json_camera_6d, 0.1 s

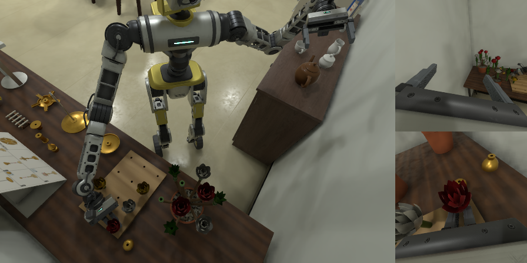R -322 379 769, 48 83 29, -74 55 -38, 12. L 416 -287 614, -16 90 -41, -94 -2 34, 110. Base. Camera 918, 8 -49 -87
{"right": {"position": [-0.322, 0.379, 0.769], "rotation": [0.474, 0.031, -0.880, -0.741, 0.554, -0.379], "gripper": 0.012}, "left": {"position": [0.416, -0.287, 0.614], "rotation": [-0.296, -0.439, -0.848, -0.941, -0.018, 0.338], "gripper": 0.110}, "base": [0.000, 0.000, 0.000]}

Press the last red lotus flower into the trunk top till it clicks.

{"right": {"position": [-0.321, 0.377, 0.768], "rotation": [0.474, 0.034, -0.880, -0.740, 0.558, -0.377], "gripper": 0.007}, "left": {"position": [0.417, -0.287, 0.614], "rotation": [-0.296, -0.439, -0.848, -0.941, -0.018, 0.338], "gripper": 0.110}, "base": [0.000, 0.000, 0.000]}
